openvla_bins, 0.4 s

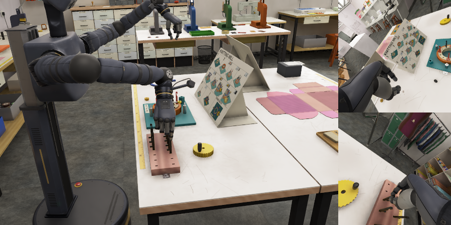R 4 87 1092, 3 92 38, 4 38 -92, 0, tips 15 38 124, 16 53 126, 7 44 69, -10 40 61, -21 39 55. L 28 -420 1675, 4 91 41, -89 -16 43, 5, tips 16 -32 124, 16 -61 125, 6 -44 74, -9 -40 65, -21 -39 59. Base. Camera 629, -3 -91 -41

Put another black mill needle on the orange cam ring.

127 114 122 128 128 128 0 128 128 128 128 128 128 128 128 125 128 128 127 128 129 126 128 128 128 128 128 128 13 128 128 128 128 128 128 128 128 128 128 128 128 128 128 128 128 128 128
